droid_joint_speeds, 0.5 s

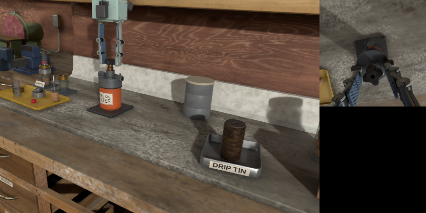R joints -28 48 10 61 -8 72 6, 559 348 182, 0 0 -100, 52 -86 0, 48. Torso joints 411. Base. Camera 197 -452 342, 55 76 -35, 82 -57 6

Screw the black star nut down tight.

[0.19, 0.05, 0.40, -0.01, -0.33, 0.05, -1.92, 0.65, 0.000, 0.000, 0.000, 0.000]
